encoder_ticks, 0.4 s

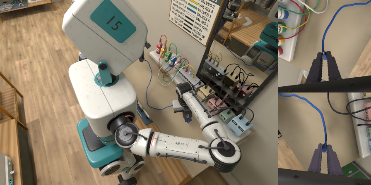R joints 104 46 -103 125 82 -88 17, 420 -202 140, 24 -14 -96, 84 -47 27, 13. L joints 103 72 -97 121 82 -90 -13, 430 347 161, 22 12 -97, -85 -46 -25, 13. Torso joints 330. Base. Camera -33 -473 942, 29 55 -78, 88 -48 -1
3233,2574,878,3467,2976,1052,2245,13,3215,2865,947,3427,2981,1029,1902,13,330,0,0,2048

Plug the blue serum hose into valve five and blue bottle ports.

3211,2492,903,3448,2884,1137,2469,0,3228,2889,953,3358,3003,1167,1942,0,331,0,0,2048
